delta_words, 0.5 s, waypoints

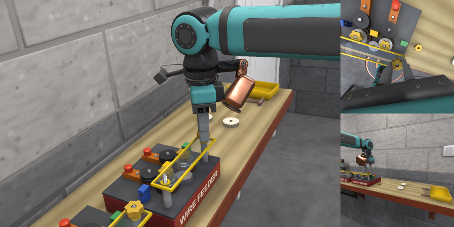R 43 343 626, 0 100 1, -1 -1 100, 26. Camera 1350, -4 42 91, 100 9 0

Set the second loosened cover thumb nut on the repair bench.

R up 2 ccw 69 close 26
